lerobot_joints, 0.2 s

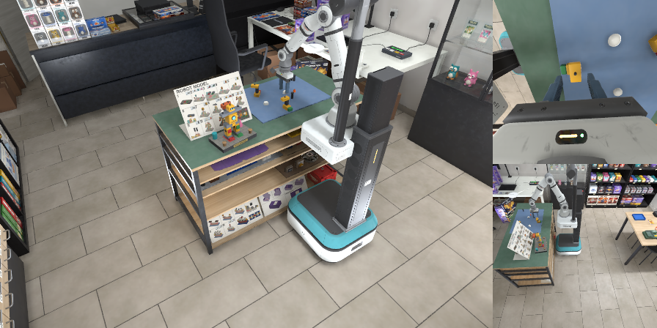R joints -13 18 123 0 39 -80, 471 92 153, 0 0 -100, 100 4 0, 48. Torso joints 500. Base. Camera -994 1189 1120, 66 -36 -65, -51 -86 -4
{"j1.pos": -12.6, "j2.pos": 17.8, "j3.pos": 123.1, "j4.pos": 0.2, "j5.pos": 39.2, "j6.pos": -79.7, "grip.pos": 44, "t1.pos": 499.9, "forward.pos": 0.0, "left.pos": 0.0, "turn_left.pos": 0.0}

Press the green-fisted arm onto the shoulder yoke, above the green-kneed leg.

{"j1.pos": -12.6, "j2.pos": 18.3, "j3.pos": 123.3, "j4.pos": 0.1, "j5.pos": 38.5, "j6.pos": -79.5, "grip.pos": 44, "t1.pos": 499.8, "forward.pos": 0.2, "left.pos": 0.0, "turn_left.pos": 0.0}
